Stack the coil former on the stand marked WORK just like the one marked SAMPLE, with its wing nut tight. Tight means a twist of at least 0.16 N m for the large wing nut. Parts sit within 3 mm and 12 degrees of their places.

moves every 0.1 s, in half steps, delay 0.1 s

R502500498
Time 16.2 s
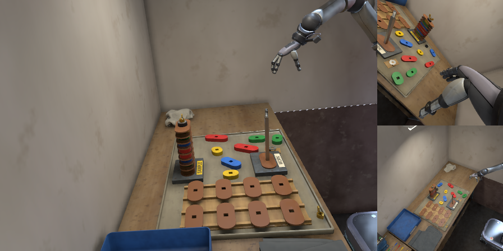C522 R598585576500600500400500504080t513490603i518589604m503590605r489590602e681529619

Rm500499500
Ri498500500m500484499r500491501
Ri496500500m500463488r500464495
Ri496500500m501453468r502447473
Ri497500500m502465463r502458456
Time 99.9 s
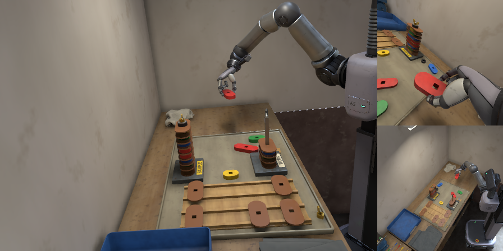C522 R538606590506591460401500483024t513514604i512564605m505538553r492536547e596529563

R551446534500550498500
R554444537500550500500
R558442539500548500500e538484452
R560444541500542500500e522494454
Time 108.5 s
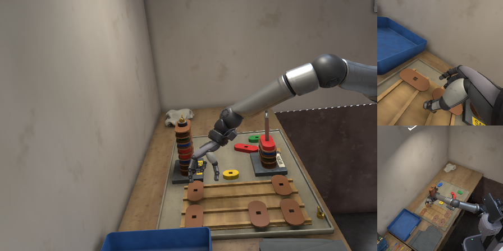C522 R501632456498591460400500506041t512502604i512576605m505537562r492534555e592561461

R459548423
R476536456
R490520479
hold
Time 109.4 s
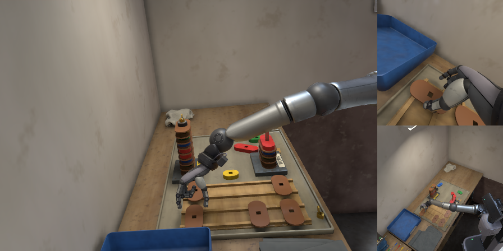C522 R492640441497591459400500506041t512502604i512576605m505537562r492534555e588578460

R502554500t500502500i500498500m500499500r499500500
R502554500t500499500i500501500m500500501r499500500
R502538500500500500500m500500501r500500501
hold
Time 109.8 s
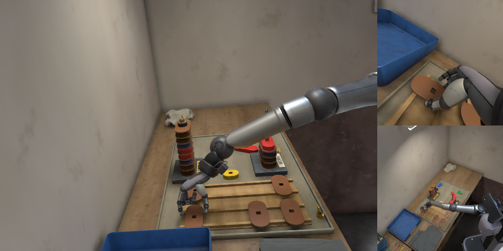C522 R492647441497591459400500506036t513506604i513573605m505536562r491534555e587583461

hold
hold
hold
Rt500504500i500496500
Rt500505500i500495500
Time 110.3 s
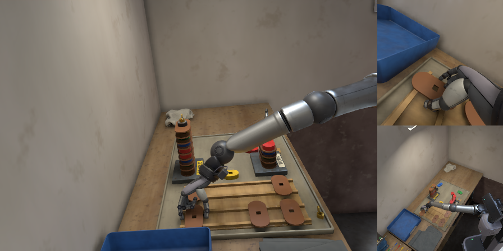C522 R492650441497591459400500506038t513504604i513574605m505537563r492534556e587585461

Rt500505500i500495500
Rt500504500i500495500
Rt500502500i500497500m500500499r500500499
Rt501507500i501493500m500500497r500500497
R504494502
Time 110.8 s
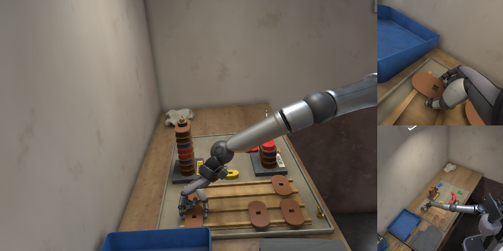C522 R492650441497591459400500506033t512508604i512570605m505537562r492534555e587585461

R508470505t501508500i501492500m500500497r500500497
R515440513m500500497r500500498
R533408529t500508499r500500498e522402478
R550390546i500493499m500500497r500500498e534378479
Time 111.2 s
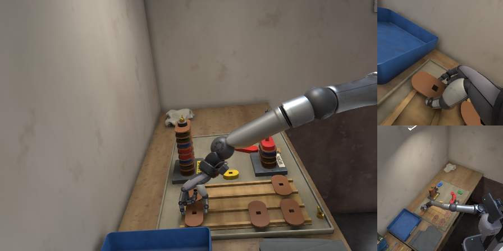C522 R493645442497591459400500506032t513508605i513569606m505537558r492534552e587581461

R566384560
R575386572m500500497r500501498
R581392577
R586396583e557386513
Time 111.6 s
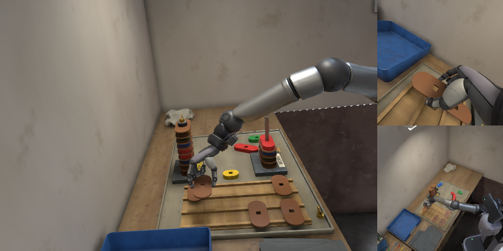C522 R502628451497591459400499506031t513509604i512569605m505537555r492534550e593561458

R590402584e562396517
R592404586t500507500m500501500r500501499e564406518
R592408588e564414524
R592412590e565422526
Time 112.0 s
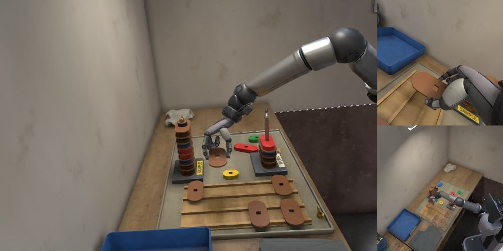C522 R516613464497591459400499506032t513508604i512569605m505537554r492535549e603544460

R594416592e567430528
R596420592e567436530
R599424594e565442532
R601432596e563448535
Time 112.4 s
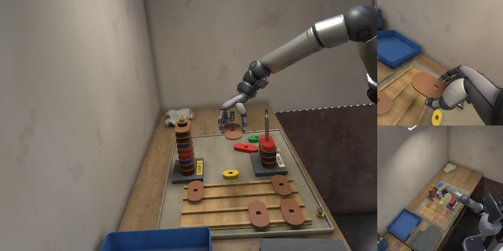C522 R530600479497591459400499506032t513508604i512569605m505538554r492536548e613532465

R603442599e561454537
R605454603e549466530
R607476603e532480521
R605496601e507494513
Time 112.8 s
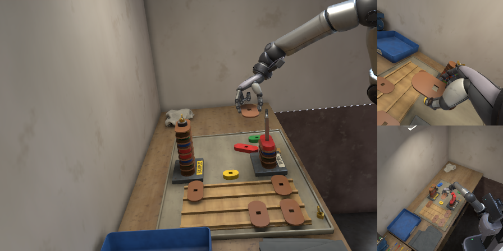C522 R546591494497591459400499506032t513508604i512569605m505538554r492536548e623524470

R590516584e493498517
R570528566e481504514
R544526540e481506512
Re484506505
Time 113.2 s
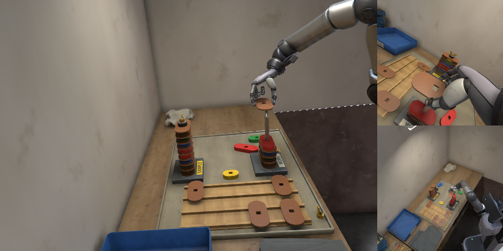C522 R559594507497591459400499506032t513508604i512569605m505538554r492536548e624523472

hold
hold
hold
hold
R500506500498498498500
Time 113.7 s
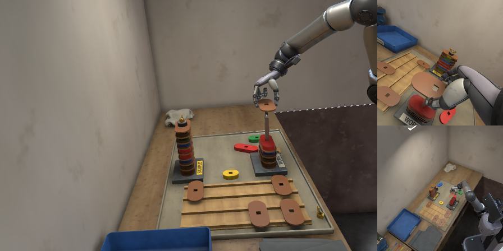C522 R561595509497591459400500506032t513508604i512569605m505538554r492536548e622523473

R500514502494496497500
R502526502
R502534502
R502538500
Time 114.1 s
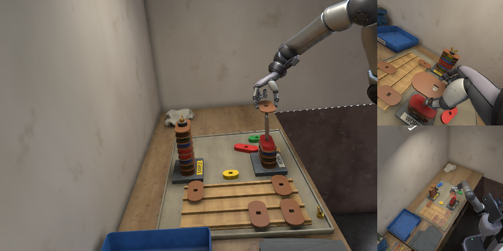C522 R561597509499590457400501504032t513508604i512569605m505538554r492536548e621523475

R502542498
R502544498
R502550498e476512518
R500570498e464518525
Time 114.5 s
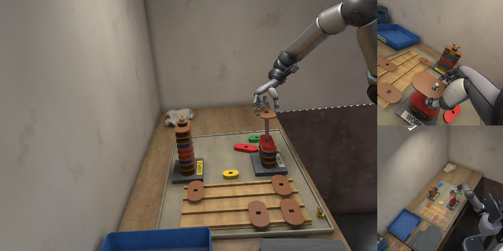C522 R561604509500590456400502504032t513508604i512569605m505538554r492536548e618524478

R502590498e453526536
R500602500t500508499i501493499e446532545
R500600500t500507499i500494499e448534547
R504602498t499500500i500504500m500499506r500499505e450536543
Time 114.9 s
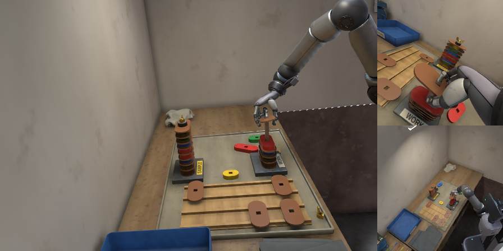C522 R561613510498590457400499504025t514512604i513562605m505537553r492536548e613527483

R488504499498500500500i499505501m501499506
R490498497i499506501m501500508r500499505
Rt499500501i500502501m500501507r500499504
Rm500501506
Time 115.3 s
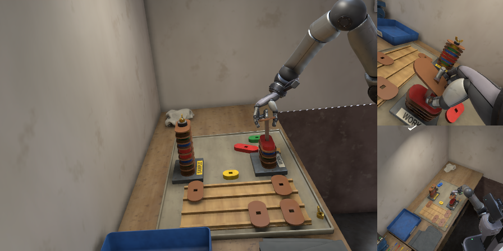C522 R560615511496590457400497505028t513510604i512566605m506536559r492534553e613527484

Ri500499500m500501507
R498498496t500507500m500502507
R498498496
R500498496t500508500
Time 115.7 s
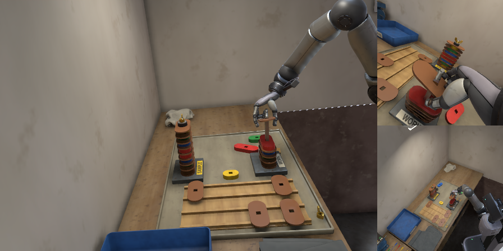C522 R560614511495590457400497505031t512508605i512566606m506536563r492534556e613527484

R500498496t500508500m499501504
R502498496t501508500m499501503
R502498496t501508499
R502496496t501508499
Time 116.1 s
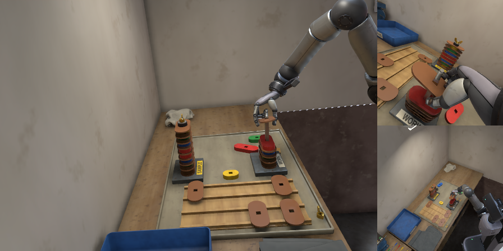C522 R561613511495590457400497505029t512510605i512566605m505537565r492534556e613526484

R502496498
R502498496500500498500m500499500
Rt501506500
Rm500498499
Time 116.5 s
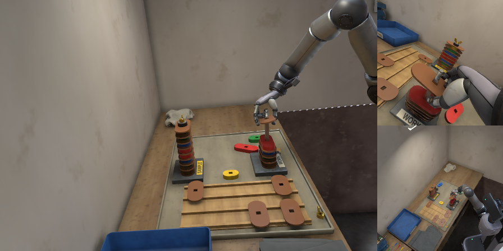C522 R561613511496590457400497504026t512513604i512566605m505538565r492534556e614526483

R500496496500500498500t502505500m500499500
R499490494500500496500m500499500
R499486490499500494500t502504500m500499499
R499484488499498494500
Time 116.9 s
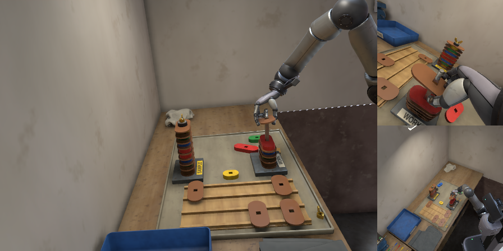C522 R561613511496590457400498505025t512514604i512566605m505537564r492534556e614526483

R499482488499498494500t502503500
R499482490t502502500m500500499
R499484492500500496500
Rt502502500i501498500
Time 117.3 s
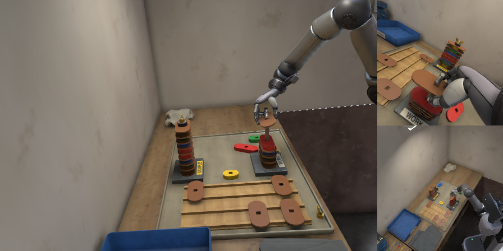C522 R561611509500590457400502504025t513514605i512568605m505536563r492534556e615526481

Rt501502500
Ri501497500
Rt502502499i501496499
hold
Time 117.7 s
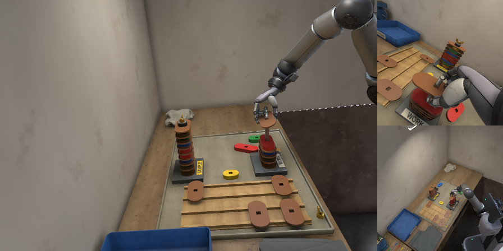C522 R561610509501590456400503504026t513513605i512568606m505536563r492534556e615526480

hold
Rt501502500i500496500
Ri500495500
hold
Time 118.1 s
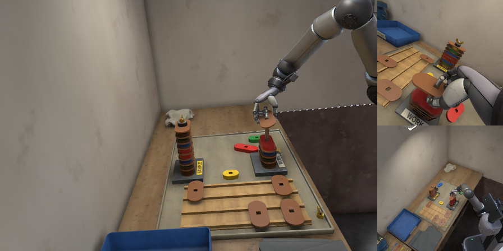C522 R561610509501590456400503504026t513513604i513568605m505536563r492534556e615526480

Ri501495500
hold
Rt501500500i501498500
R504500498t501499501
